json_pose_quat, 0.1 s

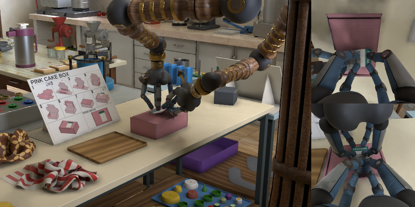R 579 -24 111, 81 -8 -58, -48 -67 -57, 1, tips 0 -10 179, 11 0 179, 0 11 178, -10 1 180. L 652 -13 109, -2 1 -100, 69 72 -1, 34, tips 0 27 179, 27 0 179, 0 -27 179, -27 0 179. Base. Camera -673 1507 734, 63 -72 -29, -75 -66 0
{"right": {"position": [0.579, -0.024, 0.111], "rotation": [0.152, -0.806, 0.377, -0.430], "gripper": 0.001, "thumb": [0.000, -0.010, 0.179], "index": [0.011, 0.000, 0.179], "middle": [0.000, 0.011, 0.178], "ring": [-0.010, 0.001, 0.180]}, "left": {"position": [0.652, -0.013, 0.109], "rotation": [0.010, -0.372, -0.928, 0.000], "gripper": 0.034, "thumb": [0.000, 0.027, 0.179], "index": [0.027, 0.000, 0.179], "middle": [0.000, -0.027, 0.179], "ring": [-0.027, 0.000, 0.179]}, "base": [0.000, 0.000, 0.000]}

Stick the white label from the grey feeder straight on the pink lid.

{"right": {"position": [0.580, -0.024, 0.110], "rotation": [0.151, -0.806, 0.378, -0.429], "gripper": 0.000, "thumb": [0.000, 0.000, 0.174], "index": [-0.002, 0.000, 0.172], "middle": [0.000, -0.001, 0.171], "ring": [0.005, 0.000, 0.171]}, "left": {"position": [0.651, -0.017, 0.097], "rotation": [0.005, -0.373, -0.928, -0.003], "gripper": 0.035, "index": [0.028, 0.000, 0.179]}, "base": [0.000, 0.000, -0.001]}
